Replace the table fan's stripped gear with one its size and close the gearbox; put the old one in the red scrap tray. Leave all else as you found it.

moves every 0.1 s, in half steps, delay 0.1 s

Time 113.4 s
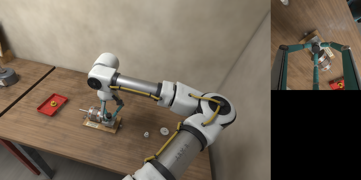C543 R482652360500600500404500471035t500476699i521512700m479512700e562582314

R497498499500372500500e504514499
R497498499500370500500
R497498499500370500500
R497500499502376499500
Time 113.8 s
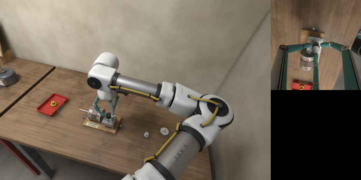C543 R482652360500600500453500412035t500476699i521512700m479512700e561584315

R497498499500414500500
R497498497500456500500
hold
R497498499
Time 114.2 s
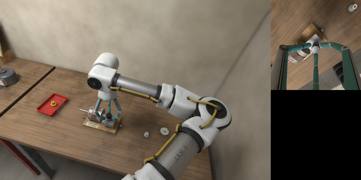C543 R482652360500600500508500400035t500476699i521512700m479512700e561587315

hold
Rt500502501i497499500m503498500
Rt500504501i495498500m505497500
Rt500504500
R497498499500502500500t500506500i496497500m505497500
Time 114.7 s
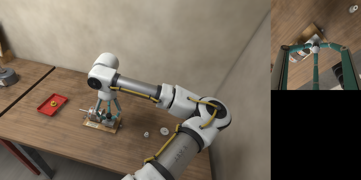C543 R482652360500600500509500400028t500479700i517510700m483510700e562587315

R497498499500504500500t500506500i496497500m505497500
R497498499500512500500t500501500i499500500m501499500e501496497
R497498499500526500500t500510496i487493495m513492494
R497498499500560500500t500520492i475486489m526485488
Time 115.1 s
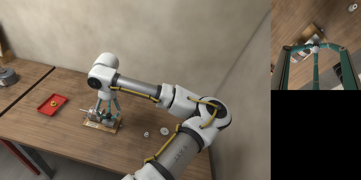C543 R482652360500600500505500400024t500481700i516509700m484509700e561587315

R497498499500596500500t500528488i465480482m535479482e505490494
R499498498502620499500i466481483m533479483
R499496498502630499500t500526490
R499496496500632500500t500525490e501488496
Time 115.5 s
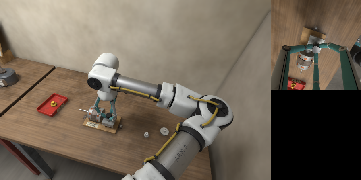C543 R482652360500600500450500413020t500484698i515508699m486509699e562585315

R497496499500632500500i466481483
R497496499500632500500
R497496497500632500500e501484496
R497496499500632500500
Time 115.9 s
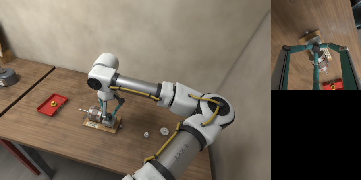C543 R482652360500600500403500476020t500484698i515508699m486509699e562583314

R497496499500632500500
R497496499500632500500
R497496499500632500500e501484496
R497496499500632500500
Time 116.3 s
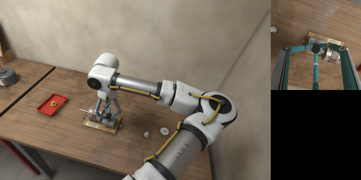C543 R482652360500600500415500553020t500484698i515508699m486509699e561580314

R497496499500632500500
R497496497500632500500i464483483m531477483
R497496497500632500500i464485483e499486496
R495496497500632500500i462487483m528475483
